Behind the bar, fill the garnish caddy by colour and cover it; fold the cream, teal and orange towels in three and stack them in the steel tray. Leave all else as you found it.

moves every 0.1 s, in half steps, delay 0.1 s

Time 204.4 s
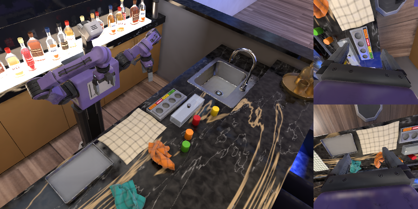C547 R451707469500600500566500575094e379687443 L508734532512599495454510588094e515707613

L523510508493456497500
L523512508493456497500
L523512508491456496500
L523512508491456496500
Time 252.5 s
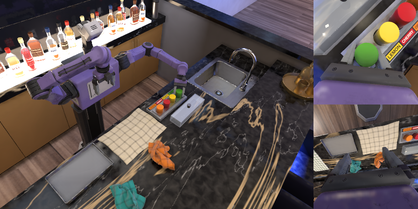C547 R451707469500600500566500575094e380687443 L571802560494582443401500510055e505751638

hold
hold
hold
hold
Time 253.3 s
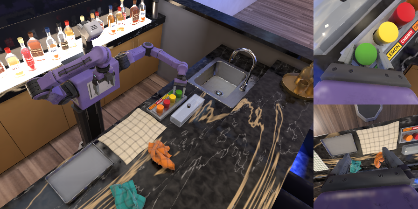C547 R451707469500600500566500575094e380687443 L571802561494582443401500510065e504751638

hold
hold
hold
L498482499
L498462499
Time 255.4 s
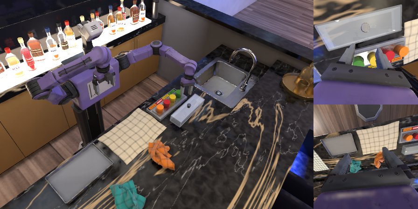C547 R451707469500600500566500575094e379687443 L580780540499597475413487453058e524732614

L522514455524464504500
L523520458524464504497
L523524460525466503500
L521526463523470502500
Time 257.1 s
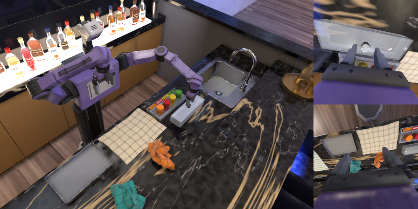C547 R451707469500600500566500575094e379687443 L587789528499600500436500423051e531728590

L499544502500502500497
L500536500
L500526500
hold
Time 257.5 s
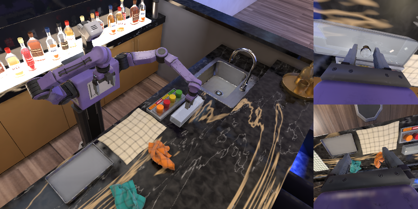C547 R451707469500600500566500575094e379687443 L587798528499600500435500424048e532731590

L498508499
hold
hold
L500508500500500500460
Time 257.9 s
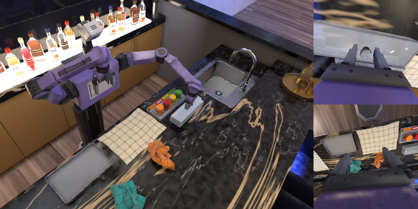C547 R451707469500600500566500575094e380687443 L587798528500600500435500424049e532731590

L500508500500500500460
L500508500500500500467
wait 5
L500494500
L500480500
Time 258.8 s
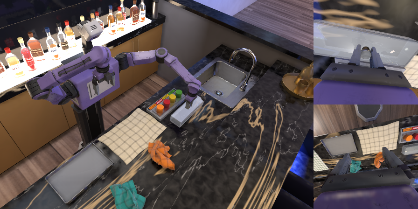C547 R451707469500600500566500575094e379687443 L587798528500600500435500424029e532731590

L500458500
L500436500
L497424501500500500500
L496418500
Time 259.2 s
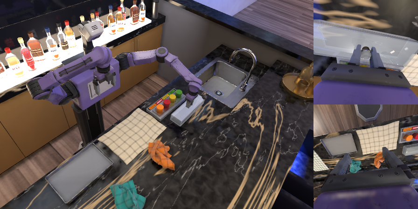C547 R452707469500600500566500575094e380687443 L587793528500600500435500424029e531729590

L490422502
L484426506
L471438511
L459448519
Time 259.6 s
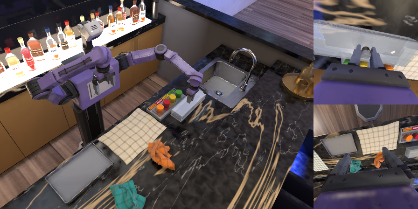C547 R451707468500600500566500575094e379687443 L586781529500600500435500424029e530724591

L444464523500502500500
L436478526
L432490524
L432494524e487516558
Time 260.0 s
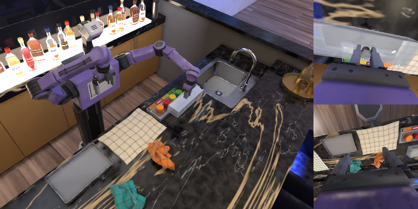C547 R451707469500600500566500575094e380687443 L578774532500600500435500424029e527722599

L432496524
L429496525
L429498525499502502500
L430500528
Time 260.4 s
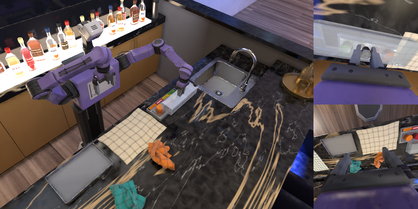C547 R451707469500600500566500575094e380687443 L567773536500600500434500424029e525725608

L436506526
L444510523
L455512517502502501500
L468508512
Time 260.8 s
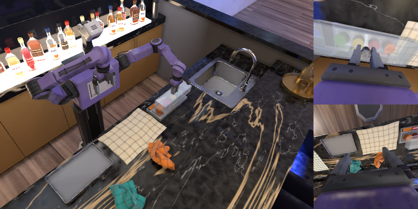C547 R451707469500600500566500575094e380687443 L555775541500600500434500425029e522729618

L481504507
hold
hold
hold
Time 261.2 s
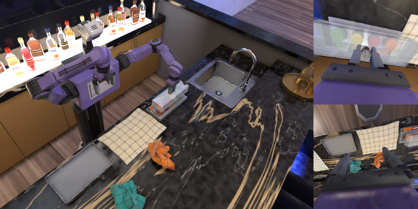C547 R451707469500600500566500575094e379687443 L552776542500600501433500426029e521730619

L497506501
L497516501
L497530503
L497538503
L497540501
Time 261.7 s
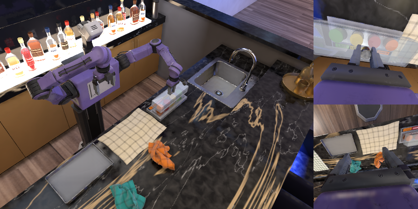C547 R451707469500600500566500575094e379687443 L552778542500600500433500426029e521731619

L497538501
L497530501
L498522499
hold
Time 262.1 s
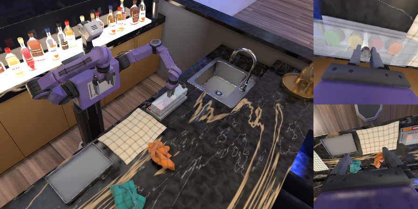C547 R451707469500600500566500575094e379687443 L552785542500600501433500426029e521733620

hold
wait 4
L497496501
hold
hold
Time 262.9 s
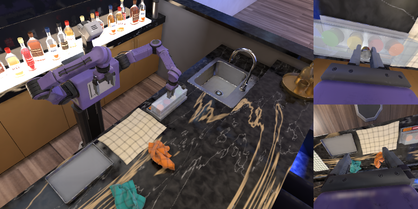C547 R451707469500600500566500575094e379687443 L552787542500600500433500426029e521733620

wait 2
L500502500
L500506500
L500510500
L498510499
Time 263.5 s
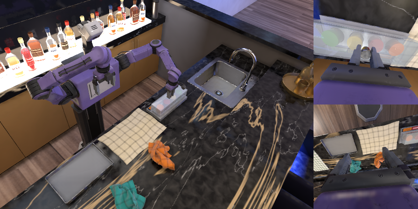C547 R451707469500600500566500575094e379687443 L552787542500600500433500426029e521733620

L498510499
L498510499
L500512500
L499512502
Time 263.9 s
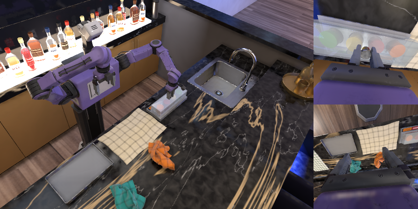C547 R451707469500600500566500575094e379687443 L552790542500600500433500426029e521734620

L499512502
L497510501
L498512499
L500496500
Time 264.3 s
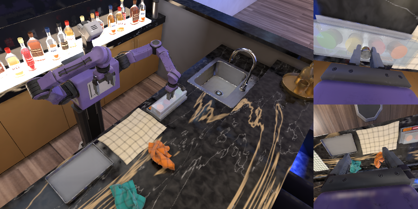C547 R451707469500600500566500575094e379687443 L552791542500600500433500426029e521734620

hold
hold
hold
hold
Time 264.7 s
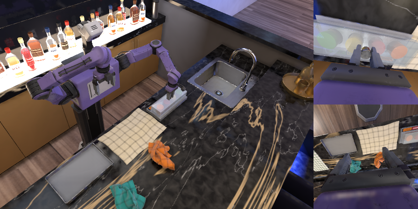C547 R451707468500600500566500575094e379687443 L552791542500600500433500426029e521734620

hold
L498500499500500500516
L498500499
hold
